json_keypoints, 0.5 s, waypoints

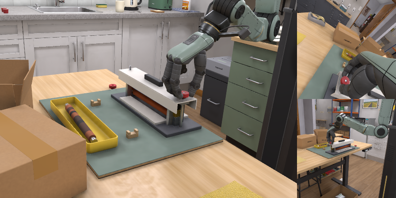R 451 281 128, 0 1 -100, 98 20 0, 21, tips 20 35 149, 31 76 149, 8 76 150, -14 52 68. Base. Camera 714 1079 421, -19 -91 -36, -98 18 5
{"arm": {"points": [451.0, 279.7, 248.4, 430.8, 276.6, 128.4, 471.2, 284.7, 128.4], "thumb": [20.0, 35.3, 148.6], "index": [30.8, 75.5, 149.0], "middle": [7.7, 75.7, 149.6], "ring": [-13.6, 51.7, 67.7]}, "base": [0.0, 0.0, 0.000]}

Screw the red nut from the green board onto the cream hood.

{"arm": {"points": [452.2, 280.3, 248.6, 440.7, 287.6, 128.6, 463.2, 274.3, 128.5], "thumb": [20.8, 47.2, 145.6], "index": [30.2, 72.0, 148.0], "middle": [8.1, 69.2, 147.2], "ring": [-13.6, 51.8, 67.8]}, "base": [0.0, 0.0, -0.001]}
